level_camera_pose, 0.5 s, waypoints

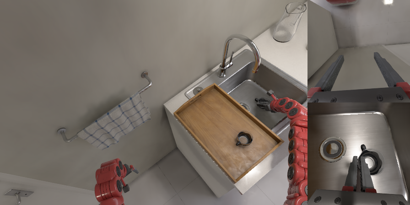R 446 1137 581, -22 82 53, 92 0 39, 7. L -330 992 155, 0 100 0, -82 0 -57, 80. Camera 1924, -17 85 50, 98 20 0
R611784395478582553592500539007 L418748289500600500418500443080

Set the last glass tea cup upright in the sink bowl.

R612782395478582553592500538016 L418746289500600500418500443080
